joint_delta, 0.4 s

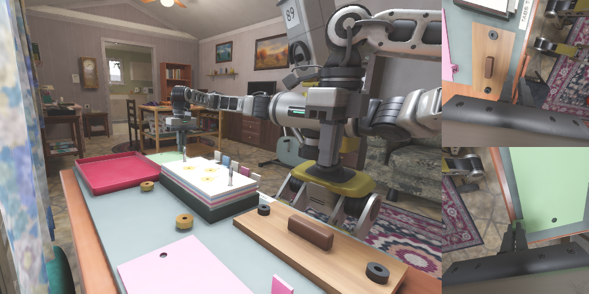R joints 96 87 -87 120 95 -95 -57, 344 -373 33, 4 3 -100, 100 1 4, 4. L joints 124 56 -99 117 116 -99 -27, 352 215 143, 0 0 -100, -100 -1 0, 12. Torso joints 236. Base. Camera 741 408 255, -59 -77 -24, -80 60 2

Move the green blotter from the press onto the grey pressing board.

R497477498488495474507515 B500500500
